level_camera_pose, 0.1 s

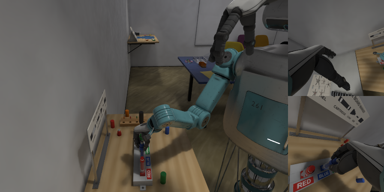R -12 545 631, 0 100 -1, -68 0 74, 17, tips 15 29 124, 25 61 126, 6 62 125. L 189 83 382, 0 100 0, 85 0 53, 96, tips 15 12 123, 21 -106 124, 4 -106 125. Base. Camera 1465, 0 43 90, 100 1 0
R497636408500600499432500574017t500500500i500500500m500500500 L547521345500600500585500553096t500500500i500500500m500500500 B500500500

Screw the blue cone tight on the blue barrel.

R497636408500600500435500576002t502516495i498491497m500494498
